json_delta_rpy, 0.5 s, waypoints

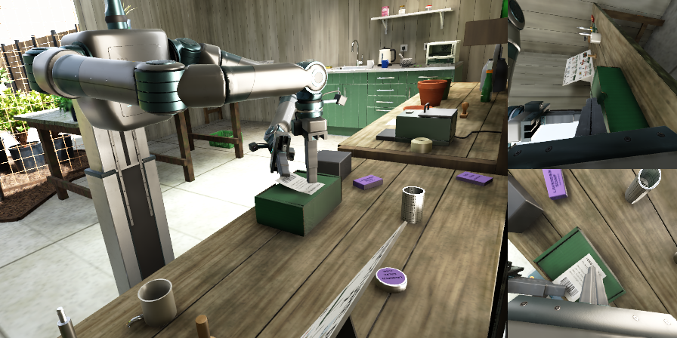R 672 84 111, 0 0 -100, 71 -71 0, 0. L 582 94 100, 62 -77 -16, -26 0 -97, 0. Base. Camera 1081 -648 449, -60 73 -34, 79 61 -9

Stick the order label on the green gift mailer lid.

{"right": {"position": {"x": -0.1, "y": 0.0, "z": -22.4}, "rotation": {"roll": 0.1, "pitch": -0.1, "yaw": 0.0}}, "left": {"position": {"x": -0.6, "y": -0.1, "z": -2.2}, "grip": 0.01}, "base": {"forward": 0.0, "left": -0.1, "turn_left": 0.0}}
